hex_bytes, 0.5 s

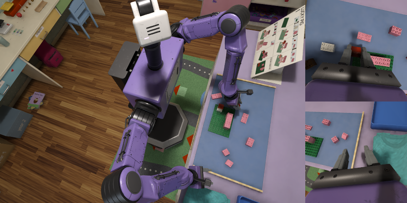R 167 932 -49, 71 70 -2, -2 0 -100, 48. L 397 981 342, 51 84 -20, -37 0 -93, 30. Base. Camera 1077, -12 92 37, 99 13 0

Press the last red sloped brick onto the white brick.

8008008008008008007C37358AA785581802BE5FFE800800800
